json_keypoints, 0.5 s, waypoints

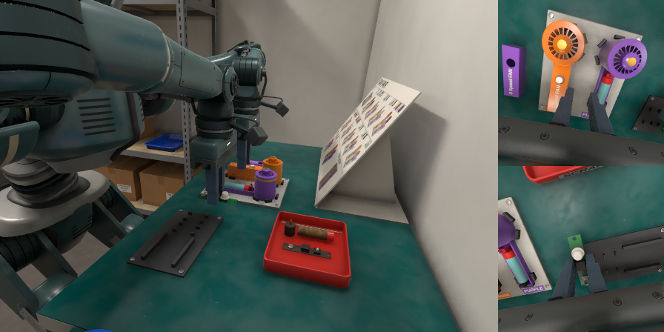R 350 -34 859, 0 -1 -100, -1 -100 1, 17. L 357 132 869, 1 -2 -100, 0 -100 2, 23. Base. Camera 529 -477 1114, -23 90 -37, 96 27 4
{"right": {"points": [349.6, -33.2, 979.2, 349.7, -15.5, 859.1, 349.4, -52.5, 859.4]}, "left": {"points": [355.6, 134.4, 989.3, 356.6, 110.6, 869.7, 356.7, 154.1, 869.0]}, "base": [0.0, 0.0, 0.000]}

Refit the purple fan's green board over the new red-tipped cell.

{"right": {"points": [349.4, 75.8, 976.1, 349.1, 91.0, 855.9, 349.1, 58.0, 856.3]}, "left": {"points": [364.6, 246.5, 978.1, 364.2, 216.5, 858.4, 364.3, 273.9, 857.8]}, "base": [-0.1, 0.0, 0.000]}
